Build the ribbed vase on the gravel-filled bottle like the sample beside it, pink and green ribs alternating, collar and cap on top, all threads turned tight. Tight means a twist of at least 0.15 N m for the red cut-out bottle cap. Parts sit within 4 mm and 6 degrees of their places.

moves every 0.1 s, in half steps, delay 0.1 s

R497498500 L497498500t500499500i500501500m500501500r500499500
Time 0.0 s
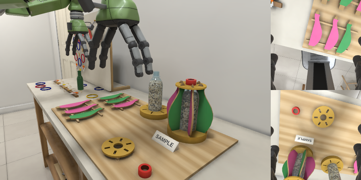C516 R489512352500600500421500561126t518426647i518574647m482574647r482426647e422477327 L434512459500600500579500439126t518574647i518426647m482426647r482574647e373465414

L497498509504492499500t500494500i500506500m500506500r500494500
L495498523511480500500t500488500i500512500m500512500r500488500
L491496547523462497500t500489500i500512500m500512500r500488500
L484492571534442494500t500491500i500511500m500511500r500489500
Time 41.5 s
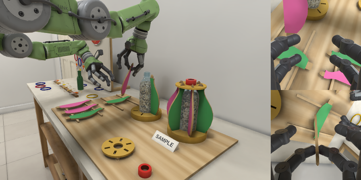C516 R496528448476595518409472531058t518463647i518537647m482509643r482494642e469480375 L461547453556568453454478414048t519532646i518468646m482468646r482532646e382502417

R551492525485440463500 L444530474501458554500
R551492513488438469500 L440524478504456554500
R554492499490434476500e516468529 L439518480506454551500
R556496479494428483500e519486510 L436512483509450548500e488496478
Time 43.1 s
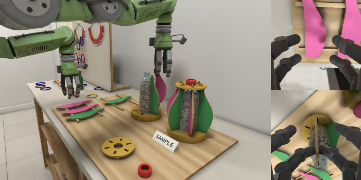C516 R526528425501600501505501400058t518463647i518537647m482509643r482494642e474475367 L424557445500600500561500421048t519532646i518468646m482468646r482532646e367500394

R494506497499498501500
R496504499
hold
hold
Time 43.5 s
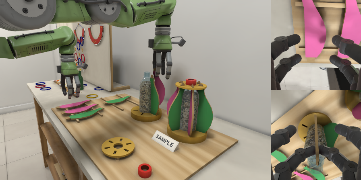C516 R525530425500600500507500400058t518463647i518537647m482509643r482494642e474476367 L424557446500600500561500421048t519532646i518468646m482468646r482532646e367500394

hold
R499498499499500499500e501502501 L499506499e501494501
R499498501e504498507 L497514500
R500498503499500499500e503494508 L497526500500502500500
R500502503499500499500 L499536501
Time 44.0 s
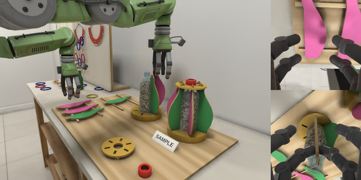C516 R525529425501600499507499400058t518463647i518537647m482509643r482494642e474475368 L424559446500600500561500421048t519532646i518468646m482468646r482532646e367501394

R500502503499500499500 L499538501
R499506501 L499538501
R499512499 L499534499
R497514497 L499524499
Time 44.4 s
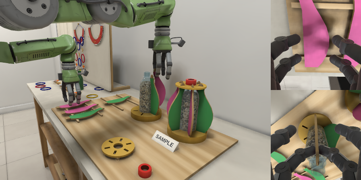C516 R526531426501600498507498400058t518463647i518537647m482509643r482494642e475476368 L424568446500600500561500421048t519532646i518468646m482468646r482532646e367504394

R497516497 L499514499
R497520497 L499510499
R500522497
R500524497
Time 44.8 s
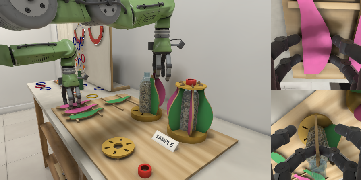C516 R525532426501600499507499400058t518463647i518537647m482510642r482495641e475477369 L424571446500600500561500421048t519532646i518468646m482468646r482532646e367505394

hold
hold
hold
R499504496
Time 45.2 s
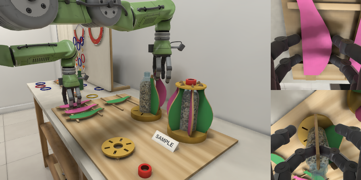C516 R525534426501600499507499400058t518463647i518537647m482510642r482494641e475477368 L424571446500600500561500421048t519532646i518468646m482468646r482532646e367505394

R500500497
R499494499
R499488499 L499500499
R499484499
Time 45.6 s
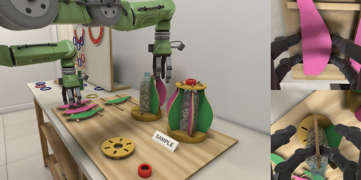C516 R526533426501600498507498400058t518463647i518537647m482510643r482494642e475477368 L424571446500600500561500421048t519532646i518468646m482468646r482532646e367505394

R497484500
hold
hold
R500502497
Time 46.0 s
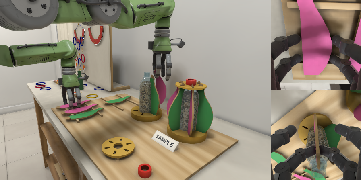C516 R525531426501600499507498400058t518463647i518537647m482510643r482494642e475476369 L424571446500600500561500421048t519532646i518468646m482468646r482532646e367505394

hold
R499502499
hold
hold
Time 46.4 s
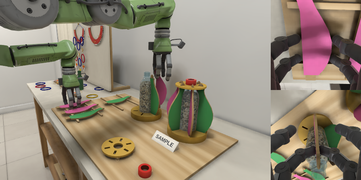C516 R526532426501600498507498400058t518463647i518537647m482510643r482494642e475476369 L424571446500600500561500421048t519532646i518468646m482468646r482532646e367505394

hold
R497496497
hold
R494496497497498500500
R493498499
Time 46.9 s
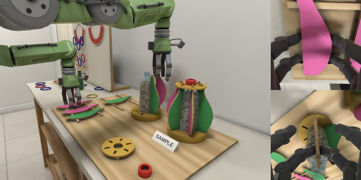C516 R525532426501600498507498400058t518463647i518537647m482510643r482494642e474476369 L424571446500600500561500421048t519532646i518468646m482468646r482532646e367505394

R493498499497500500500
R494500497497500500500
hold
R497500497
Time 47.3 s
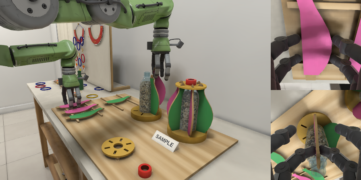C516 R524532426501600496508496400058t518463647i518537647m482510643r482494642e474475369 L424571446500600500561500421048t519532646i518468646m482468646r482532646e367505394

hold
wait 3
R499500499
R499502499
R499504499
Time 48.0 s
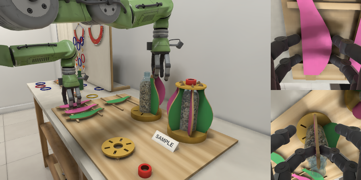C516 R524532426501600496508496400058t518463647i518537647m482510643r482494642e474476369 L424571446500600500561500421048t519532646i518468646m482468646r482532646e367505394

R499506499499500499500
R500510497
R499512499
R499514499
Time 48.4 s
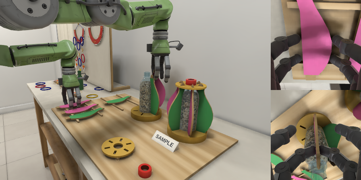C516 R524534426502600495508495400058t518463647i518537647m482510643r482494642e474477369 L424571446500600500561500421048t519532646i518468646m482468646r482532646e367505394

R499516499
R500514497
R500508497
R499504499
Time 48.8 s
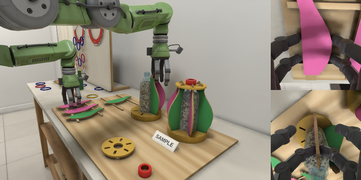C516 R524537426502600495508495400058t518463647i518537647m482510643r482494642e474478369 L424571446500600500561500421048t519532646i518468646m482468646r482532646e367505394

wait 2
R499500499
hold
Rt500503500i500497500m500507504r500490505 Lt500498500i500502500m500502500r500498500
Rt500508500i500491500 Lt500496500i500504500m500504500r500496500
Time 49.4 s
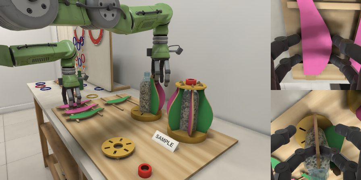C516 R524538426502600495508495400058t518463647i518537647m482510643r482494642e474478369 L424571446500600500561500421047t519532646i518468646m482468646r482532646e367505394

Rt500512500i500488500m500507503 Li500505500m500504500
Rt500512500i500488500r500496502 Lt500496500i500504500m500504500r500496500
Rt500502500i500498499m500503500r500496500 Lt500501500i500499500m500500501r500496500
Rt500507497i500489496m500492496r500507496 Lt500489497i500516496m500516496r500484496
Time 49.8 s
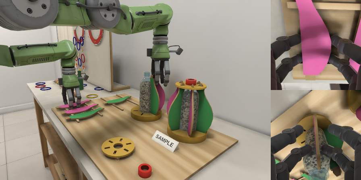C516 R524538426502600495508495400034t518475647i518525647m482517646r482484647e474479369 L424571446500600500561500421043t519529646i518470647m482470647r482529646e367505394

Rt500503500i500497500m500503500r500496500 Lt500477492i500533487m500533487r500469488
Ri500497501r500495501 Lt500468487i500545478m500545478r500458479
Rt500502501i500499502 Lt500470487i500542479m500542479
Rt500504499i500492498m500494498r500506498 Lt499471488i500540481m500540481r500460481
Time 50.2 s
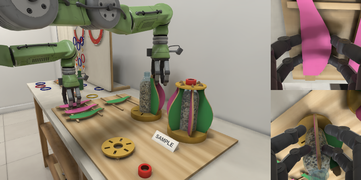C516 R524538426502600495508495400027t518479646i518522647m482519646r482481646e474479369 L424571446500600500561500421038t519527646i518473646m482473646r482527646e367505394

Rt500501500i500498500m500501500r500499500 L499496499t499473489i500538482m500538482r500462482
R499492499 L500490500t499474490i500537483m500537483r500463483
R500482497t500499501i500503501 L499480501i500536484m500537484r500464484
R501468499m500502501 L499466504500502500500m500536484
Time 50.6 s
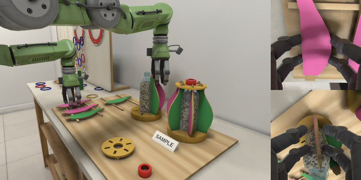C516 R524536426502600495508495400023t518480646i518519646m482519646r482481646e474478369 L424569446500600500561500420038t519527646i518473646m482473646r482527646e367504394

R504456499 L501454504499506499500
R503444500500506500500 L516454504494514492500
R497440500500514500500 L530462504488524486500t500475491i500535485r500465485
R490448502501532499500 L550478504484536476500
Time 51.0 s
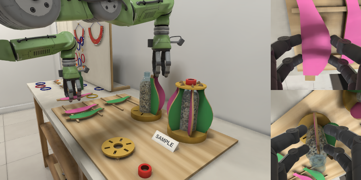C516 R525526426502600496503496400024t518480647i518520647m482520647r482481646e475472370 L428561447505600495552493415038t519527646i518473646m482473646r482527646e369501396

R480460503503548500500 L568492502481544468500
R469474506503566500500 L575500500482550461500
R462484508503580500500 L578498500484554456500
R456490508504588499500 L576492502488552452500
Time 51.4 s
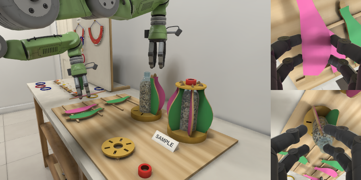C516 R519520428501600497459498409024t518480647i518520647m482520647r482481646e472473370 L444560447526594477514473405038t519527646i518473646m482473646r482527646e375502404

R455490506503590500500 L576484505491550449500m500535485
R453492508506588506500 L572478506494548446500
R455494512509586511500e489510495 L571472507496548443500
R456496513510582518500e494504494 L568468510499544441500e519502529
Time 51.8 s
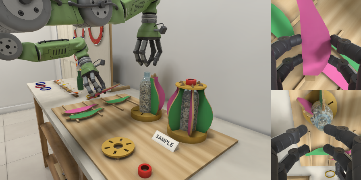C516 R510518430498600503412499453024t518480647i518520647m482520647r482481646e468478368 L460555448547578459469471409038t519527646i518473646m482473646r482527646e382503414

R455496518509578525500 L564462515502540441500
R455496518510576532500 L554462516503534445500
R455498520510574535500 L543464516504526450500
R454500519508572538500 L528474511502516463500
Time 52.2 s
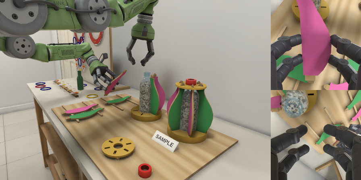C516 R500518435481597516402480506024t518480647i518520647m482520647r482481646e468483366 L473547452562556446439492421038t519527646i518473646m482473646r482527646e388502423

R454498519505568541500 L516480507502510477500
R456502519502562541500 L506490503503504489500
R459510519501554537500e500540494 Le501498504
R463520518498540528500 L500498497
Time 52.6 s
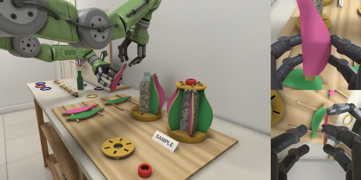C516 R490519440465589529424455546024t518480647i518520647m482520647r482481646e468493365 L475544453566550444435500424038t519527646i518473646m482473646r482527646e389502426

R469526517497526520500
R475530515500514511500
R480530512
R486524509
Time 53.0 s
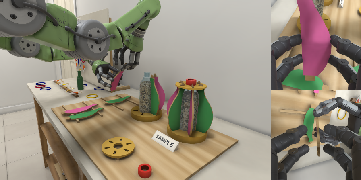C516 R485525443461586533435449556024t518480647i518520647m482520647r482481646e466499364 L475544453566550444435500424038t519527646i518473646m482473646r482527646e389502426

R492516506
hold
hold
hold
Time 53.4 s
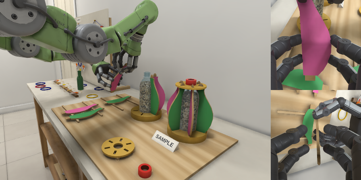C516 R484527444461586533435449556024t518480647i518520647m482520647r482481646e466500365 L475544453566550444435500424038t519527646i518473646m482473646r482527646e389502426

Rt500482500i500512500m500487497r500514496
Rm500484494r500516494
Ri500512500m500484493r500516493
Ri500510500m500484493r500515493
Rm500485492r500515492 Li501534486m501535485r501465485
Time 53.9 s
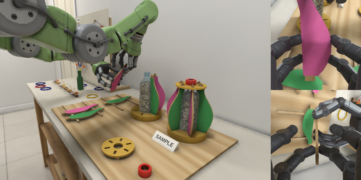C516 R484527444461586533435448556053t518463647i518532647m482510643r482493642e466500365 L475544453566550444435500424038t519527646i518473646m482473646r482527646e389502426

Rm500485492r500515492
hold
Rr500514492
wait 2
Lt499487497i501518495m501519495r501481495
Lt499500500i500501500m500501500r500499500
Lt500501500i500499500m500499500r500501500
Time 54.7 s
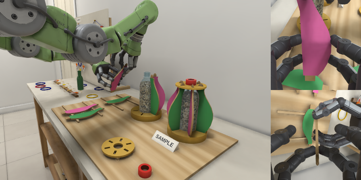C516 R484527444461586533435448556059t518462647i518537647m482510643r482494642e466500365 L475544453566550444435500424039t519528646i518473646m482472646r482527646e389502426

Lt500501500i500499500m500499500r500501500
Lt501501500i500499500m500499500r500501500
Lt500502500i500499500m500499500r500502500
hold
hold
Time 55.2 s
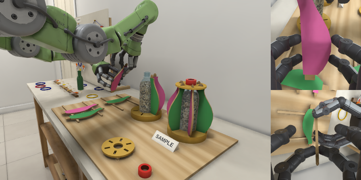C516 R484527444461586533435449556059t518462647i518537647m482509643r482494641e466500365 L475544453566550444435500424045t519531646i518470646m482470647r482530646e389502426

L499498499i500499500m500499500r500501500
Li500498500r500501500
R499500496 L497498500m500498500r500502500
R501502496 L494494503
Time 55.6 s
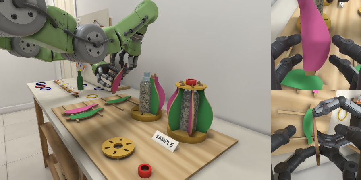C516 R484527444461586533435449556059t518462647i518537647m482510643r482494641e466500364 L475544453566550444435500424047t519532646i518469646m482469647r482531646e389502426

R503502494 L487490507t499501500
R504502490499500499500 L482486513
R500502480494498492500 L480486514499498504500
R494502469487496482500 L483492514497494514500
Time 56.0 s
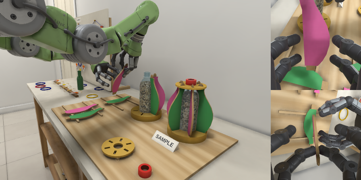C516 R485528443462586533434450556059t518462647i518537647m482510643r482494641e465500364 L472542455566550444436500424048t518532646i518468646m482468647r482532646e388501427

R485498458480494472500 L493504510496488527500e506496503
R477492449471492464500 L504518504496480538500
R479490441468490461500 L513528498498472548500
R491492432471488464500 L518534495499466555500
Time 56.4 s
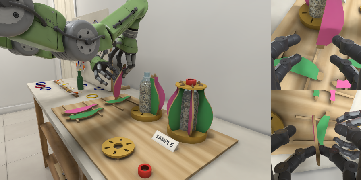C516 R482527433481597517423475559059t518462647i518537647m482510643r482494641e457495360 L472545457559563449446484417048t518533646i518468646m482468647r482532646e390499426

R512492428477488472500 L518532495501460557500
R538496426483486480500 L517530497502456555500
R561498431490484487500 L516524501505454552500
R575500439496484496500 L513520504506452551500
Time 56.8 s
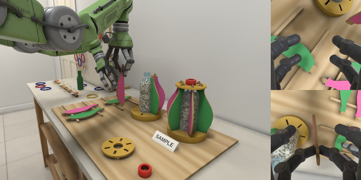C516 R487526418498600502415498553059t518462647i518537647m482510643r482494641e453491353 L475553457542583464483468407048t518533646i518468646m482468647r482532646e396496424

R576502454499486499500 L509512508511450547500
R565506471499488499500 L506506508515448545500
R546508487499490499500 L503500508518448542500
R527508498 L502496510519448538500
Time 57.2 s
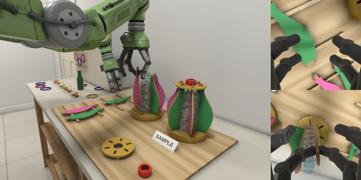C516 R502528410499600501410499545059t518462647i518537647m482510643r482494641e458490352 L476556460520596483528478407048t518533646i518468646m482468647r482532646e404490422

R511508503 L499498510517454531500
R503506503 L499500507516464524500
L499504504512476517500
L499508501506486508500
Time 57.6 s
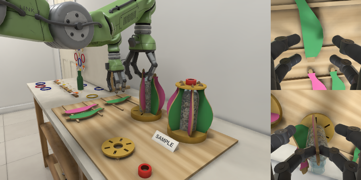C516 R505529411499600501410499543059t518462647i518537647m482510643r482494641e460491353 L476556463502600498558497418048t518533646i518468646m482468647r482532646e411486421

L497508500503494503500
hold
hold
hold
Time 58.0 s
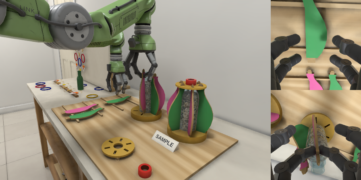C516 R505529411499600501410499543059t518462647i518537647m482510643r482494641e459491353 L476557463500600500561500421048t518533646i518468646m482468647r482532646e411486421

hold
R499498499501500501500
R500496500501500504500
R500496500503500506500e509488503
R500496500503498506500
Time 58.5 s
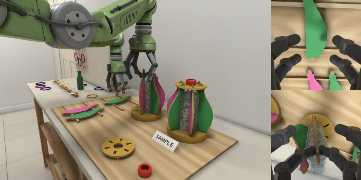C516 R505529411497600502410496543059t518462647i518537647m482510643r482494641e460490353 L476557463500600500561500421048t518533646i518468646m482468647r482532646e411486421

R499498499503498506500
R499500499501500504500
hold
R499500499501500501500
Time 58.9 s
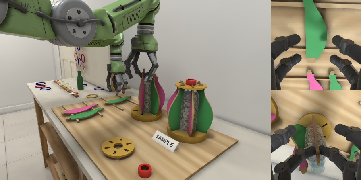C516 R506529411494600503410493543059t518462647i518537647m482510643r482494641e461489353 L476557463500600500561500421048t518533646i518468646m482468647r482532646e411485421

R499500499
hold
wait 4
R496498499
hold
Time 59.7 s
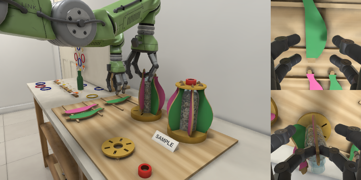C516 R506529411493600504410492543059t518462647i518537647m482510643r482494641e461489353 L476557463500600500561500421048t518533646i518468646m482468647r482532646e411485421

R497498500
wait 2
R499500499 L499506499
L499514499
R499500499 L496524499
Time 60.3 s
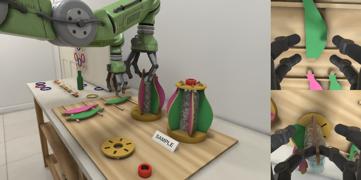C516 R505529411493600503410492543059t518462647i518537647m482510643r482494641e461489353 L476559463500600500561500421048t518533646i518468646m482468647r482532646e412486421

R499502499 L497532500
R499506499 L496540499
R499510499 L499538499501502499500
R497512497 L499532499
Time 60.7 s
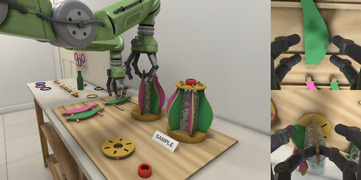C516 R506531411493600503410492543059t518462647i518537647m482510643r482494641e461490353 L476566463500600500561500421048t518533646i518468646m482468647r482532646e412488422

R497514497 L499524499
R499514499 L497516497e503512503
R499514499e500494500 L499508499e501510501
R499510499
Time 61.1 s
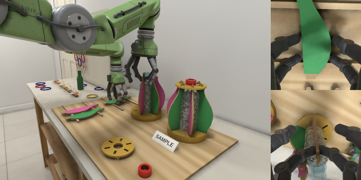C516 R506534411493600503410492543059t518462647i518537647m482510643r482494641e461491352 L476571463500600500560500420048t518533646i518468646m482468646r482532646e412491422

R499504499
R497504500
R497500500
hold
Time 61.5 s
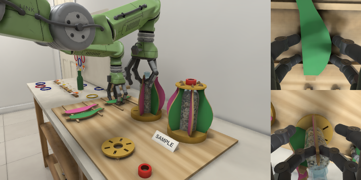C516 R506535411493600503410492543059t518462647i518537647m482510643r482494641e461491352 L476571463500600500560500420048t518533646i518468646m482468646r482532646e412491422

hold
hold
hold
Rt500502500i500498500m500502502r500498503 Lt500499500i500501500m500502500r500499500
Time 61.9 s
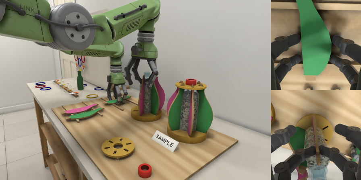C516 R506535411493600504410492543059t518462647i518537647m482510643r482494641e461491352 L476571463500600500560500420048t518533646i518468646m482468646r482532646e412491422

Rt500507500i500493500m500507504r500490506 Lt500496500i500505500m500505500r500495500
Rt500512500i500488500m500506503r500490505
Rt500512500i500488500 Lt500496500i500505500m500505500
Rt500512500i500488500 Lt500498500r500497500
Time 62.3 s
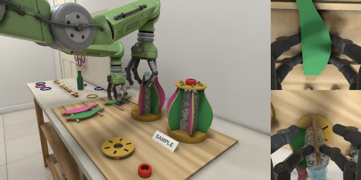C516 R506535411493600503410492543043t518471647i518530647m482515646r482486646e460491352 L476571463500600500560500420043t518530646i518471647m482471647r482529646e412491422

Rt500505499i500492498m500496498r500504498 Lt500485496i500521493m500521493r500479494
Rt500501500i500499500m500504500r500496500 Lt500474490i500537484m500537484r500463484
Rt500502500i500498500 Lt500469487i500542479m500542479r500457479
Rr500494501 Lt500471488i500540481m500540481r500460481
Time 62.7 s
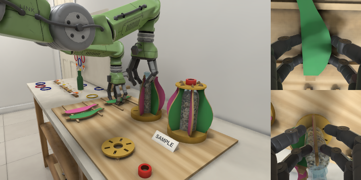C516 R506535411493600503410492543027t518478646i518521646m482516646r482485646e461491352 L476571463500600500560500420038t518528646i518473646m482473646r482527646e412491422

Lt500473489i500538482m500539482r500462482
Lt500474490i500538483m500538483r500463483
R497492497 L497492500i500537483
R497486497 L497482503i500537484m500537484r500464484
